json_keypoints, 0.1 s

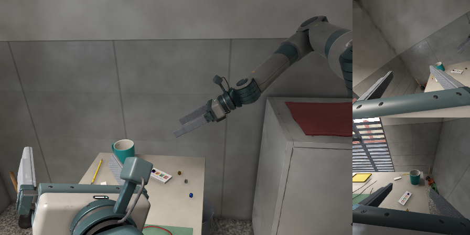R 519 -470 190, 86 7 -51, -3 -98 -17, 128. L 636 22 385, 60 -80 -7, -75 -52 -42, 128. Camera 411 365 641, 13 -89 -44, -99 -13 -3
{"right": {"points": [415.5, -477.9, 250.3, 520.7, -397.1, 202.5, 516.8, -542.8, 176.8]}, "left": {"points": [564.2, 118.2, 393.5, 580.4, -16.2, 353.9, 690.9, 60.6, 415.6]}}

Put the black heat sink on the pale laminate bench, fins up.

{"right": {"points": [451.8, -436.1, 228.8, 558.2, -372.1, 162.0, 528.9, -515.7, 141.6]}, "left": {"points": [564.0, 118.1, 393.6, 580.2, -16.3, 354.2, 690.7, 60.4, 415.9]}}
